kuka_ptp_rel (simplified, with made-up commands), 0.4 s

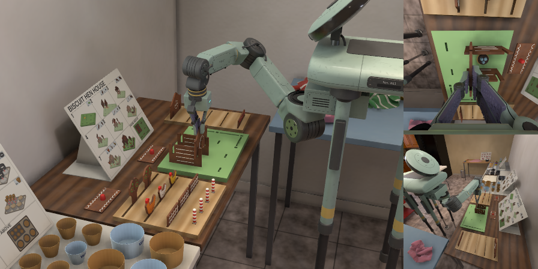R joints 43 118 -70 115 -59 104 -13, 577 114 156, 0 -17 -98, 100 2 0, 6. Torso joints 556. Base. Camera 57 1610 926, 29 -85 -45, -95 -33 1

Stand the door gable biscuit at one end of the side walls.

PTP_REL {A1 -0.01, A2 -0.33, A3 -0.46, A4 0.50, A5 -0.43, A6 -0.44, A7 0.20}
GRIP(7.9)
